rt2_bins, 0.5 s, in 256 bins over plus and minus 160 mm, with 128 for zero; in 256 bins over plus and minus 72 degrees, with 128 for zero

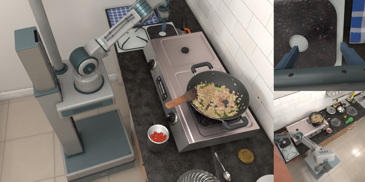R 627 359 39, -1 -1 -100, 10 99 -1, 92. Base. Camera 36 -909 1100, 19 58 -79, 95 -32 -1

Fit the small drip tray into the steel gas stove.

0 126 134 120 128 128 128 42 128 128 128
